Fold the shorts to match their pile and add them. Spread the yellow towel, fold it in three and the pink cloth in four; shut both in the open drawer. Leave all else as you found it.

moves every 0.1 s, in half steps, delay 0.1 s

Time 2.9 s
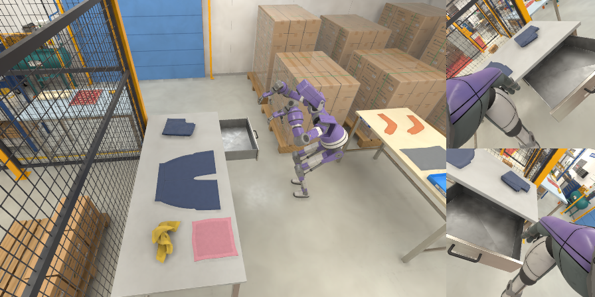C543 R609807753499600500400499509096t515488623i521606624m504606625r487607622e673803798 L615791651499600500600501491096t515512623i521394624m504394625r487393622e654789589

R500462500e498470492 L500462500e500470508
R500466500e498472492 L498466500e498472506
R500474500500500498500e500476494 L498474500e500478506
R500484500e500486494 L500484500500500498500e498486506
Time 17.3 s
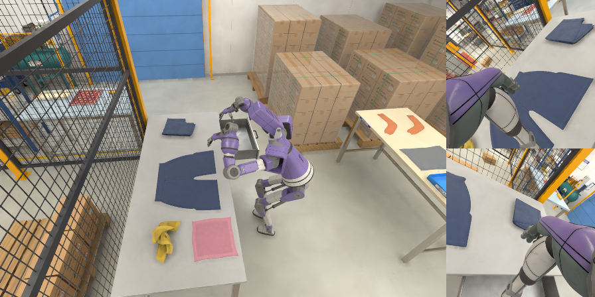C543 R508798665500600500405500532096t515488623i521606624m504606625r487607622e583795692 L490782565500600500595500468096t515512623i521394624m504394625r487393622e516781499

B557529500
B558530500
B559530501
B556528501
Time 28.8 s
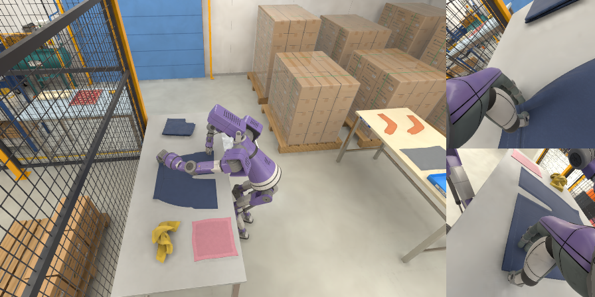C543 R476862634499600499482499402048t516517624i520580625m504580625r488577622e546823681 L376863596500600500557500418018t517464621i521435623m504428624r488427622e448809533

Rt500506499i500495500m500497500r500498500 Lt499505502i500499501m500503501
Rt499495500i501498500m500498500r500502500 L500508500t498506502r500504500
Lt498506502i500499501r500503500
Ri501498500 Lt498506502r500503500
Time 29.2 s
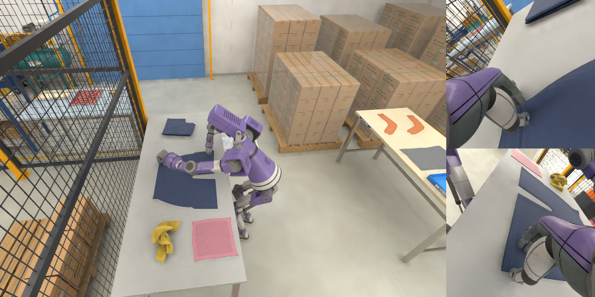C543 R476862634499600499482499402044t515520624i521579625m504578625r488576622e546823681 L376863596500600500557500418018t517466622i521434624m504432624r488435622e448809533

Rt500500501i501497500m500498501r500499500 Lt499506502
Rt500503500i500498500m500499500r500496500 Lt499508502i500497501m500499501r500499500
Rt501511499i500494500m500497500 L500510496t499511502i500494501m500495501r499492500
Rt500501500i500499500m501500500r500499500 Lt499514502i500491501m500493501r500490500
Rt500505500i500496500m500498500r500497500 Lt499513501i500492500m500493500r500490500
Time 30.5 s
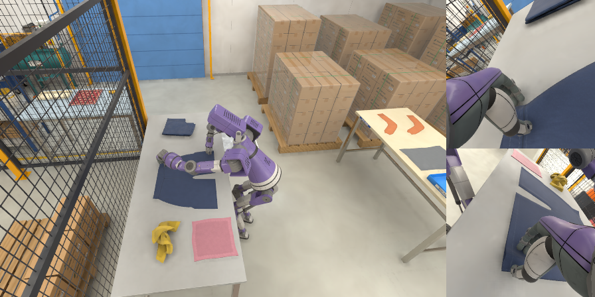C543 R476862634499600500482499402032t515527624i520574625m504573625r488570622e546823681 L376862596500600500557500418038t515478624i521426625m504425625r488428622e448809533

R500506502t500502500i500498500m500500501r500497500 Li500510498m500507499r500503500
Rt501508499i500496500m500499500 L500506500t500492498i500505499r500505500
Rt501512498i500493499m500498499r500497500 Lt499502502i500500501r500505500
Rt500508498i500494499r500498500 L498506500t498505503i500498501m500501501r500505500
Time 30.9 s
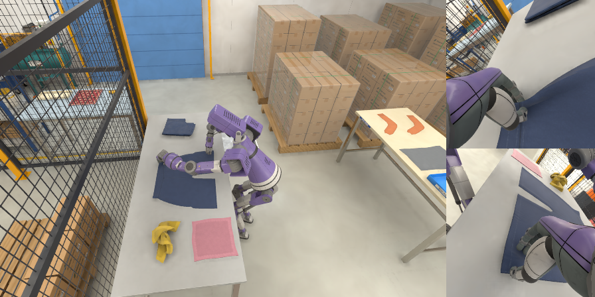C543 R475862634499600500482499402032t515526624i521573626m504573625r488569622e545823681 L376863596500600500557500418006t517457619i521439623m504434623r488432622e448809533

Rt500502500i500496499r500498500 L498508500t498507503i500497501r500504500
Rt500498501r500498500 Lt498507502i500497501m500500501r500503500
Rt500496501i500499500 Lt498507502r500502500
Rt500499500i500498500r500499500 Lt499507502i500498501
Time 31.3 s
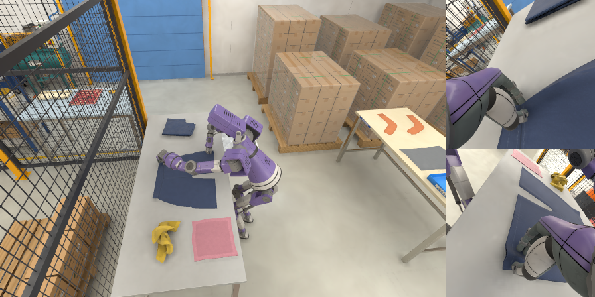C543 R475862634499600500482500402024t516532623i520570625m504571624r488567622e545823681 L375863596500600500557500418010t517461621i521437624m504435624r488437622e448809533

R500506502t500502499i500496499m500499500 Lt499507503i500498501m500499501r500499500
Rt500504499m500498500 Lt499510503i500497501m500497501r500496500
Rt500504499i501495499 Lt498512503i500496501m500497501r500494500
R500506502 Lt498512502
Ri500497500r500499500 L502510496t498513502i500498500m500498500
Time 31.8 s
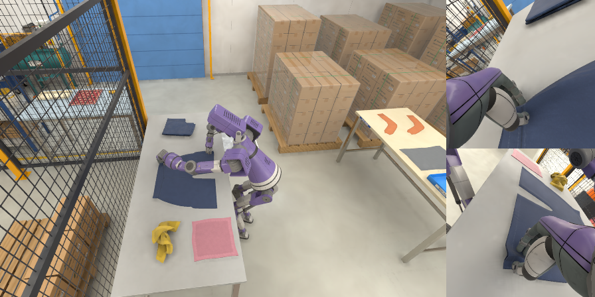C543 R475863634499600500482500402019t516534623i521569624m504569624r488566622e545823681 L375863596500600500557500418018t516466623i521433625m504433625r488433622e448809533

Rt500502500i500496500 Lt498508502i500501500m500502500r500501500
Rt501509498i500492499m500497500 L500510496t499500501m500502500r500506500
R500508502t502515495i500488498m500495499 Lt500493499i500505499m500503499
Rt501512496i500490498r500498500 Lt501487497i500507498m500504498
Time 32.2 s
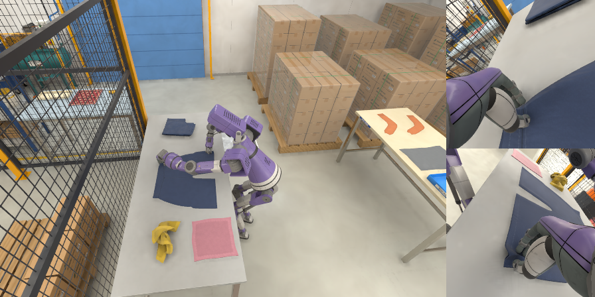C543 R475863634499600500482500402011t516539622i521566624m504566624r488565622e545823681 L376862596500600500557500418021t516469623i521433625m504433625r488435622e448809533

R500506502i500492498m500497500r500497500 Lt501486496i500508498m500504498
Rt500503499r500497500 L500508500t501483494i499509498m500505499r500501499
Rt500505498i500492498m500497499 Lt500485494i499509498m500505499r500502500
Rt501512495i500488497m500495499r500498500 Lt501483492i499511496m500506498r500502500
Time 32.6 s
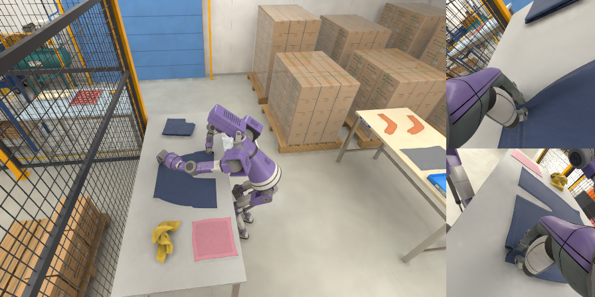C543 R475863634499600500482500402003t516545620i521562624m504563624r488562622e545823681 L376863596500600500557500418003t517457620i521440624m504438624r488438622e448809533

Ri500489497 L498506498t501485493r500503500
Rt501511496r500498500 L498508498t500488495i500509497m500504499
Rt501508497i500490497r500498500 Lt500491497i500507498m500503500r500502500
Rt500505498i500492498m500497499r500498500 Lt500494498i500506499r500502500
Rt500506498r500498500 Lt500492497
Rt501512494i499488496m501495498 Lt500487495i500510497m500505499r500502500
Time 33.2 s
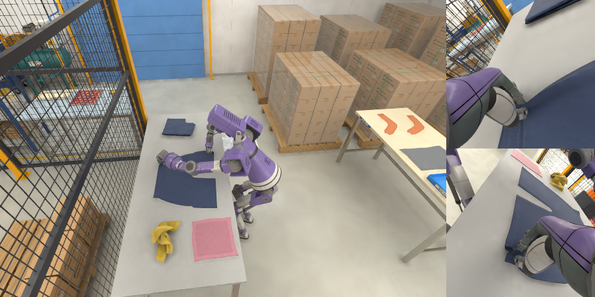C543 R475862634499600500482500402002t516545621i521561625m504562624r488560622e545823681 L376863596500600500557500418001t517457621i521441624m504440624r488442622e448809533

Rt502516493i499486495m501494498 Lt501484493i500511496m501505498
Rt502519491i499484495m501493498 L500510498t501480490i499514494m501507497
Rt502519490i500484494r500498500 Lt501479489i499515494r500501500
Rt503520490i500483494m500493498
Rm500492497r500498499
Rt502521489r500498499 Lt501478489m500507497r500501500
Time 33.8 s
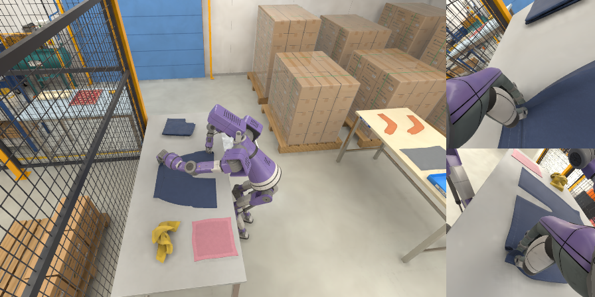C543 R475862634499600500482500402000t516545621i521561625m505560624r488558622e545823681 L376863596500600500557500418000t518456621i521441624m505442624r488443622e448809533

Ri499482493 L498508498i499516494
Rr500498500
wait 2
R500506504 Lr500501500
hold
R500506502
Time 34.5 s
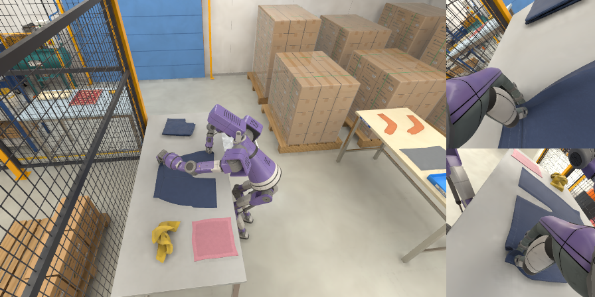C543 R475862634499600500482500402000t516545621i520561625m504560624r487557622e545823681 L376863596500600500557500418000t518456621i521441625m504442624r488445622e448809533

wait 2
R500496502 L500504498
R502486500 L500498498
R502470496 L500490496m500507497
R501456492 L500480496i499517493
R501446488 L499472494
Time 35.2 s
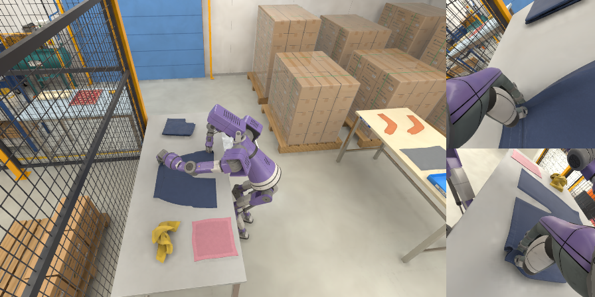C543 R476859634500600500482500402000t516545621i520561625m504560624r487557622e545822682 L376862595500600500557500418000t518455621i521440625m504442624r488445622e448809532

R502442484 L499470492
R504440479 L499470494
R503440477 L499472494
R501440474 L499474490
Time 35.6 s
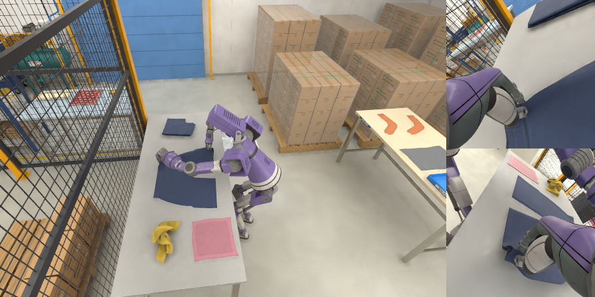C543 R476847631499600501482500402000t516545621i520561625m504559624r487557622e541819683 L376856594500600500557500418000t517455621i521440625m504443624r488445622e447807529

R503444471 L501476490
R504446467 L501478490
R504446465 L501478490
R504448463m500493497 L501480488
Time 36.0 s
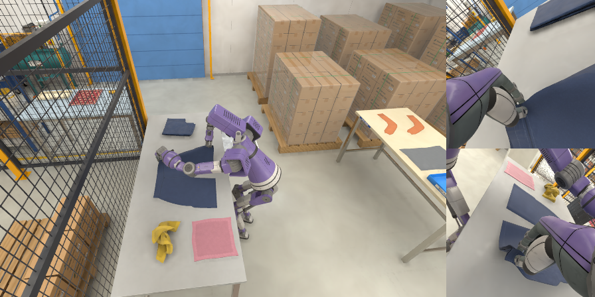C543 R476834624499600500482500402000t516545621i520561625m504559624r487557622e534817682 L376850592500600500557500418000t517455621i521440625m504443624r488445622e446805526

R503450459 L501480488
R503454457 L501482488
R505454455 L501482488
R504456453 L501484488
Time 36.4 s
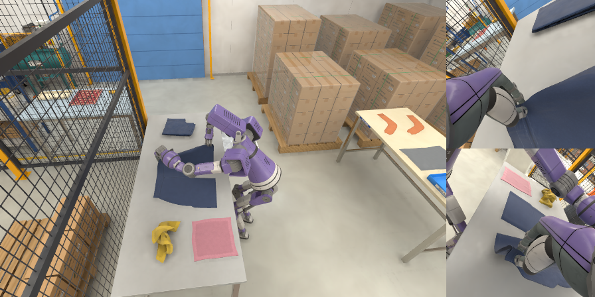C543 R477823616499600501482500402000t516545621i520561625m504559624r487557622e524814680 L376846590500600500557500418000t517455621i521440625m504443624r488445622e446804523

R506460451 L501486490
R506462449 L501486488
R504464449 L501488488
R504468451 L501488490t501478489
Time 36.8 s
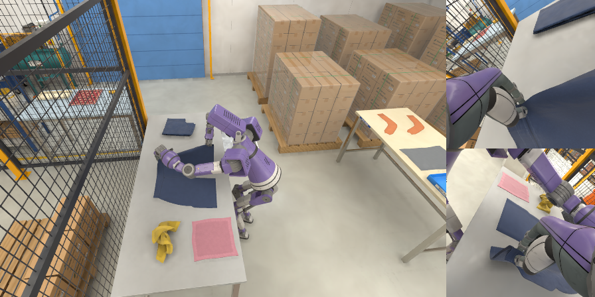C543 R478814605500600501482501402000t516545621i520561625m504559624r487557622e513811676 L376842587500600500557500418000t517455621i521440625m504443624r488445622e445803521

R505474457 L501490492
R504482469 L501494492
R504488479 L499496494i499518493m501507497r500501500
R503494488
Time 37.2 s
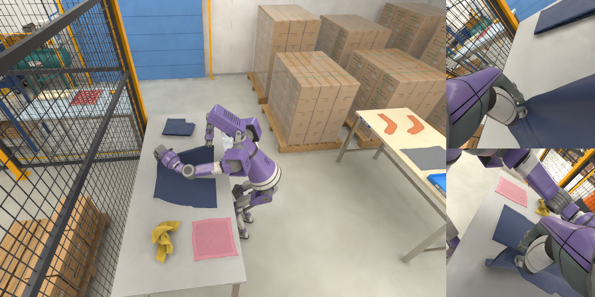C543 R479808596500600501482501402000t516545621i520561625m504559624r487557622e504807671 L376840585500600500557500418000t517455621i521440625m504443624r488445622e445803518

hold
hold
Lm500507497
hold
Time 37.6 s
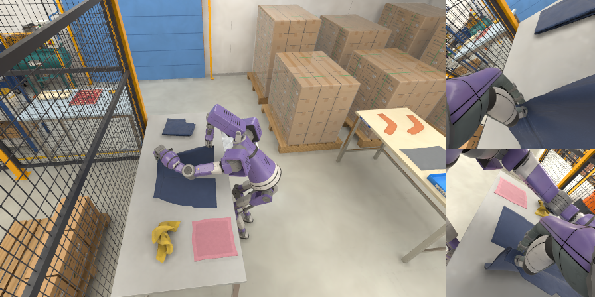C543 R479808594500600500482500402000t516545621i520561625m504559624r487557622e503806670 L376840585500600500557500418000t517455621i520440625m505443624r488446622e445803518

hold
Lt502477489
hold
hold
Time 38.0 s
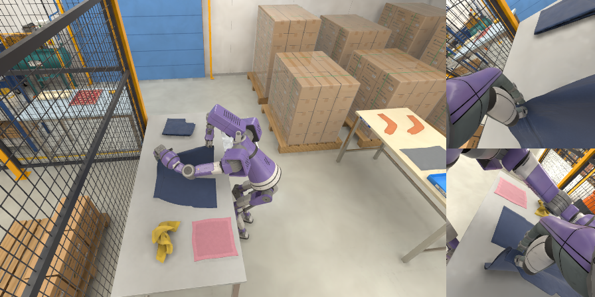C543 R479808594500600500482500402000t516545621i520561625m504559624r487557622e503806670 L376840585500600500557500418000t517455621i520440625m504443624r488446622e445803518

Li499519492m500508497r500501500
Lt502477488
Lt502477488
Li501520492
hold
Lm501508496
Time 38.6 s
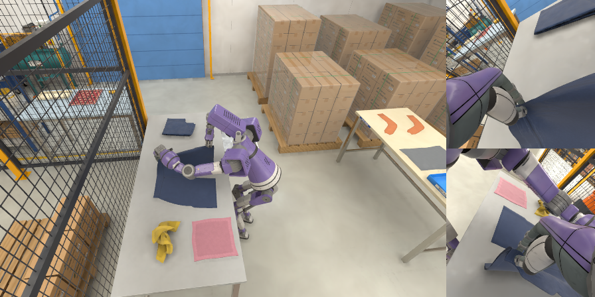C543 R479808594500600500482500402000t516545621i520561625m504559624r487557622e503806670 L376840585500600500557500418000t517454622i519440625m503444625r488447622e445803518

Lr500501500
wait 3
B499501500
B498505500
B496511500
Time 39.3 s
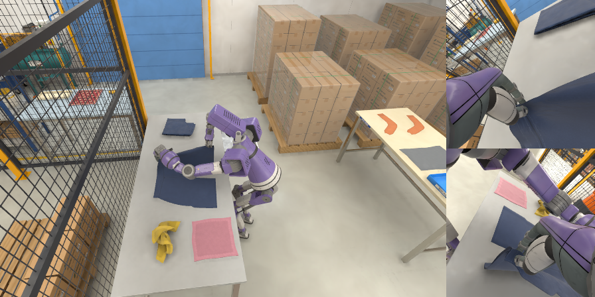C543 R479808594500600500482500402000t516545621i520561625m504559624r487557622e503806670 L376840585500600500557500418000t518455622i521440625m504444624r488448622e445803518

B493517500
B490521500
B488526500
B487529499
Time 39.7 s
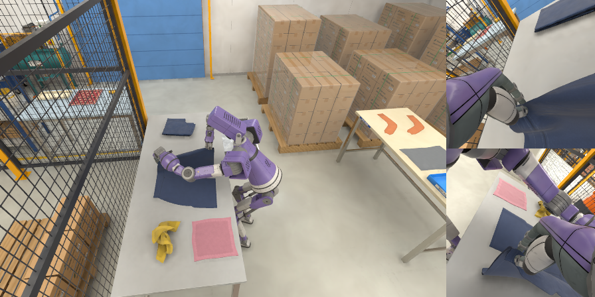C543 R479808587500600500482500402000t516545621i520561625m504559624r487557622e503806663 L377840578500600500557500418000t518455622i521440625m504444624r488448622e446803511

B486532499
B485534500
B484535500
B484536500
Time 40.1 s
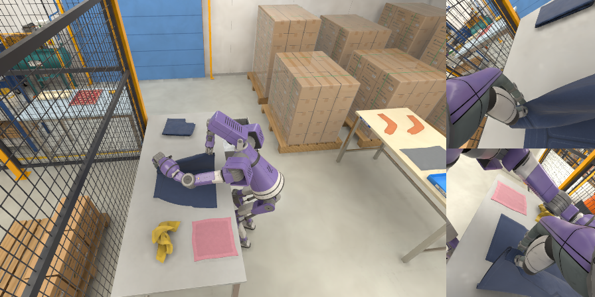C543 R481808572500600500482500402000t516545621i520561625m504559624r487557622e505806648 L378840563500600500557500418000t518455622i521440625m504444624r488448622e447803496

B484536500
B485534500
B486531499
B488528499
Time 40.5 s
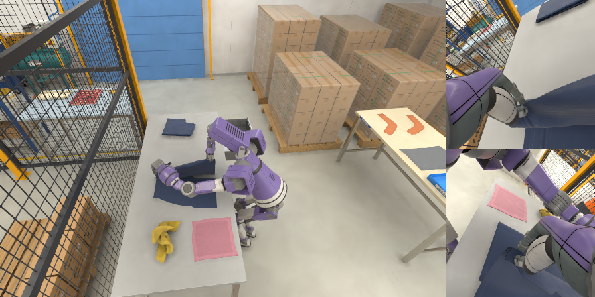C543 R483808555500600500482500402000t516545621i520561625m504559624r487557622e507806631 L380840545500600500557500418000t518455622i521440625m504444624r488448622e449803479

B489524500
B491520500
B493515500
B496510500
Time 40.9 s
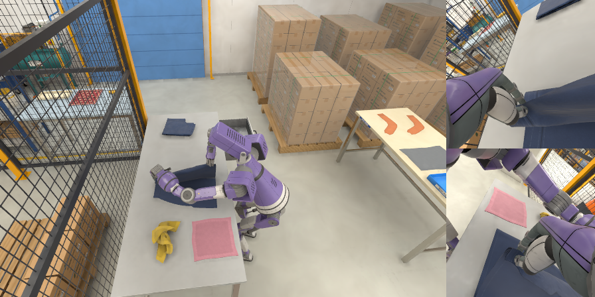C543 R484808543500600500482500402000t516545621i520561625m504559624r487557622e508806619 L381840534500600500557500418000t518455622i521440625m504444624r488447622e450803467

hold
hold
hold
hold
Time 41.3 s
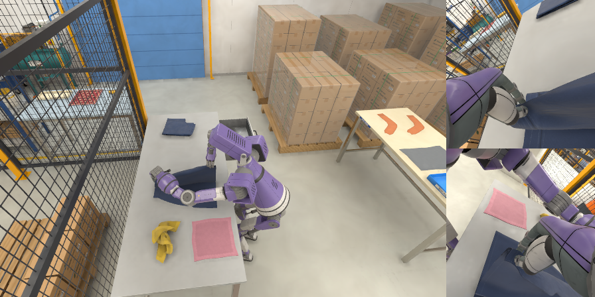C543 R484808540500600500482500402000t516545621i520561625m504559624r487557622e508806616 L381840531500600500557500418000t518455622i521440625m504444624r488448622e450803465

hold
hold
hold
hold
R500500500 L500500500
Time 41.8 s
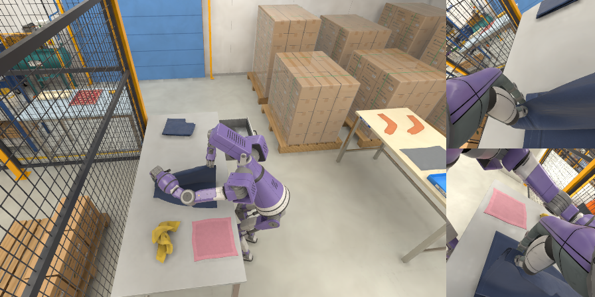C543 R484808540500600500482500402000t516545621i520561625m504559624r487557622e508806616 L381840531500600500557500418000t518455622i521440625m504444624r488448622e450803465

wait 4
R501502492502500500500 L500500498502500500500
R502508484506500501500 L501502496506500501500
R501512474508500501500 L501504494508500501500
R500518466510500501500 L501506492510500501500
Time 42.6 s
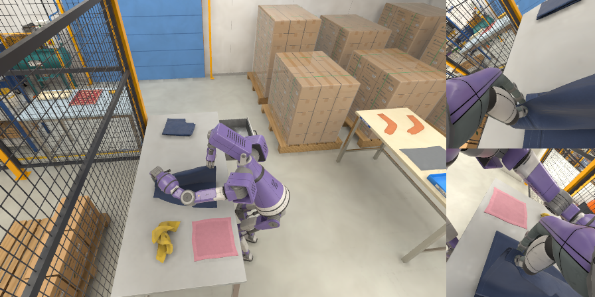C543 R484809539499600502482502402000t516545621i520561625m504559624r488556622e507806615 L382840531500600502557502418000t518455622i521440625m504444624r488448622e450803464

R499522458512500501500t503522489 L501506490514500500500
R500526454514500502500 L503508488516500502500
R500528454516500502500 L503508488516500502500
R501532456516500502500i500481493m500493497r500499500 L505508489514500500500
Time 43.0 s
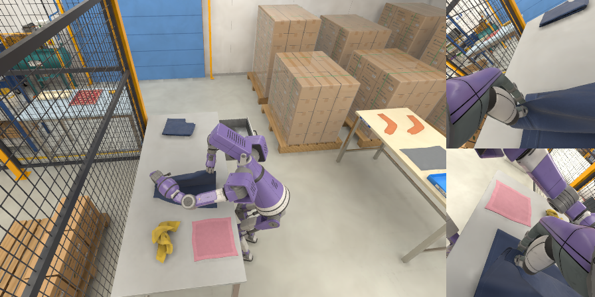C543 R484813530499599512482511402000t516546621i520561625m504559624r488556622e499805608 L382842529499599512557510418000t518454622i521440625m504444624r488448622e452807458

R501534456514500500500 L503510490514500500500
R501534458514500500500 L503510490516500502500
R501536460514500502500m501492497 L503512490516500502500
R501538460514500502500e475486459 L503514490516500502500
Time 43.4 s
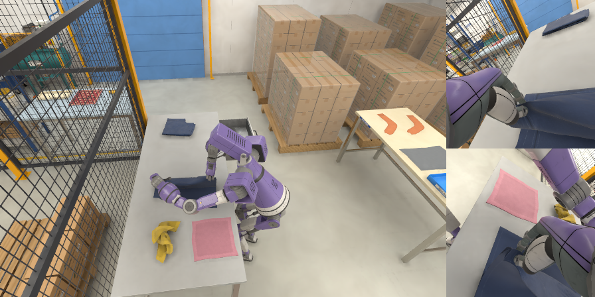C543 R484821521498597523482523404000t517545622i521561625m504559624r488555622e492804598 L383844528498597523557520420000t518454622i521440625m504444624r488448622e455812453

R501540462514500502500e478476464 L501512490516500502500
R502542464514500502500t502523488i498481492r500499500e479482460 L501514490514500500500
R502542466514500500500 L501514490514500500500
R500544468514500500500 L501518490514500500500
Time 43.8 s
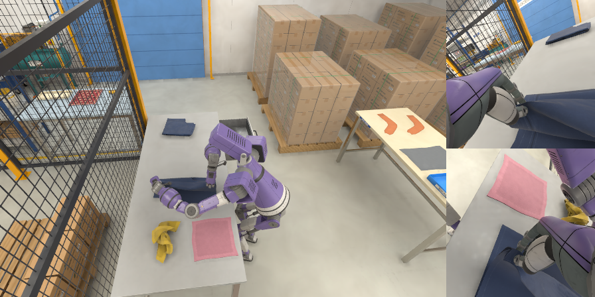C543 R484829513497594535482534408000t517545622i521561625m504558624r488555622e487800589 L383846526497594534556530423000t518454622i521440625m504444624r488448622e457817450

R500546470512500503500 L501518490514500502500
R503546471512500503500 L501516492514500502500
R503548473512500503500 L501518492514500500500
R501550476512500503500e497526458 L499520494514500500500
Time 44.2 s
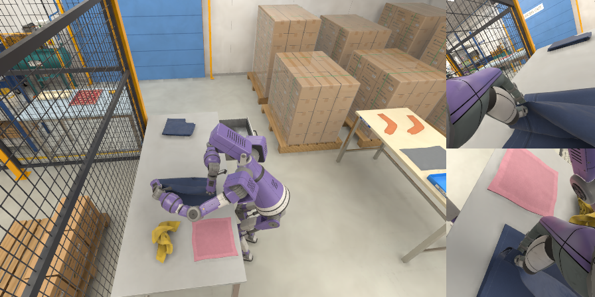C543 R484839507496590544481543412000t516545622i519561625m504558624r488555622e484802579 L383850524496590544556538427000t518454622i521440625m504444624r488448622e460822448

R501552478512500501500e499530460 L499520494512500501500
R502548480512500501500 L501518494510500501500
R502546484510500501500 L501520492510498501500
R500540486508500501500 L499516494510498501500
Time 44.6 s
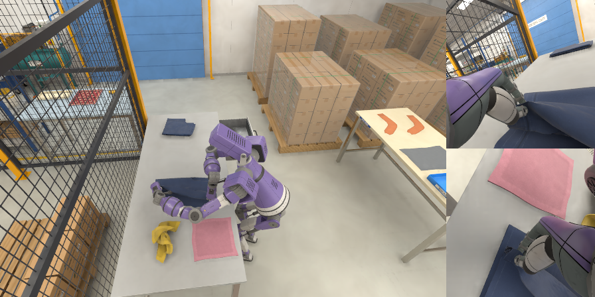C543 R484850502496585553481551416000t516545622i519561625m504558624r488554622e483807570 L383854523496585552556545430000t518454622i521440625m504444624r488448622e463826448

R501530490506500501500 L500512498506500501500
R501520494 L500508500504500501500
R502510498 L502506500
hold
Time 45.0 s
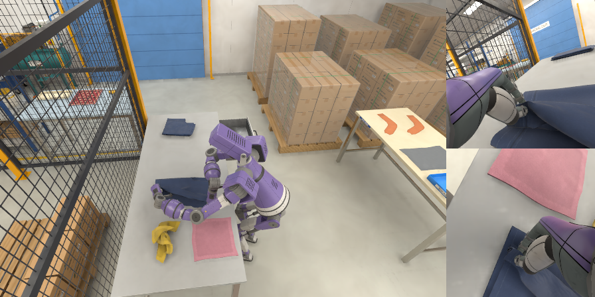C543 R485857500495582557481555419000t516545622i519561625m504558624r488554622e483809566 L383856522495582557556550433000t518454622i521440625m504444624r488448622e464829449

hold
hold
R500500502 L500500502
R499502506 L499500504
R499502512 L499500508
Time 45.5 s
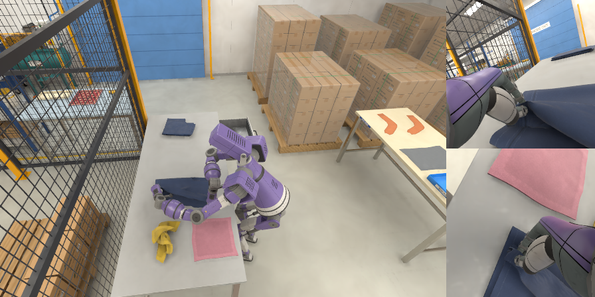C543 R485857500495582557481555419000t516545622i519561625m504558624r488554622e483810566 L383857522495582557556550434000t518454622i521440625m504444624r488448622e465829449

R502502516 L499500510
R502500518 L499500510
R500502520502500500500 L499500512
R500502520 L497500512
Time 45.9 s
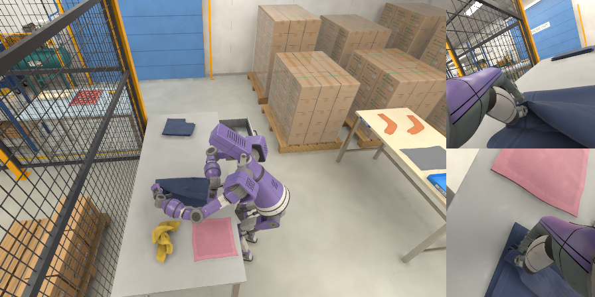C543 R485858504495582557481555419000t516545622i519561625m504558624r488554622e484810569 L383857524495582557556550434000t518454622i521440625m504444624r488448622e464829450

R500502520 L497502512
R500502518 L499502512
R502502516 L499500510
R501502512 L499498508
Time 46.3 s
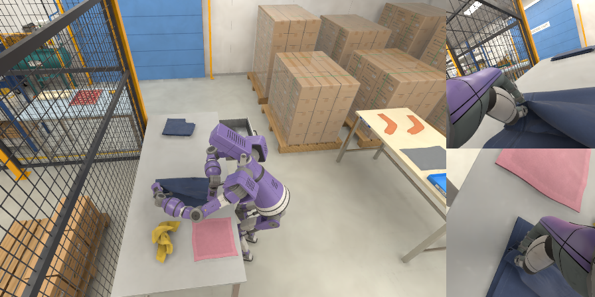C543 R485858508495582557481555419000t516545622i519561625m504558624r488554622e484810573 L383857527495582557556550434000t518454622i521440625m504444624r488448622e464829452

R501502508 L499500506
hold
R500500502
hold
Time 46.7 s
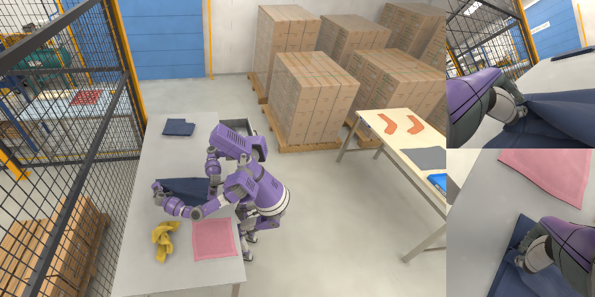C543 R485858510495582557481556419000t516545622i519561625m504558624r488554622e485810575 L383857528495582557556550434000t518454622i521440625m504444624r488448622e463829453

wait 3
R500490500498500500500 L500496500
R500480502 L500492500498500498500
R499468504496500499500 L500488502
R499456506492500499500 L498484502496500500500
